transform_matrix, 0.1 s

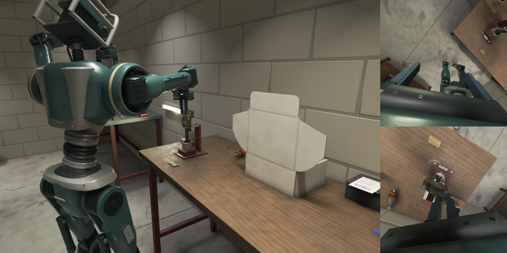R 606 -102 256, -1 0 -100, -15 99 0, 12. L 389 243 488, 0 0 -100, 0 -100 0, 110. Base. Camera -564 -776 516, 85 46 -25, 47 -88 -2
right matrix: -0.989 -0.149 -0.007 0.606 -0.149 0.989 -0.003 -0.102 0.007 -0.002 -1.000 0.256; gripper: 0.012
left matrix: 1.000 0.002 0.000 0.389 0.002 -1.000 -0.001 0.243 0.000 0.001 -1.000 0.488; gripper: 0.110
base: 0.000 0.000 0.000

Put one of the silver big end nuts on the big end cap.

right matrix: -0.989 -0.150 -0.007 0.606 -0.150 0.989 -0.003 -0.101 0.008 -0.002 -1.000 0.253; gripper: 0.008
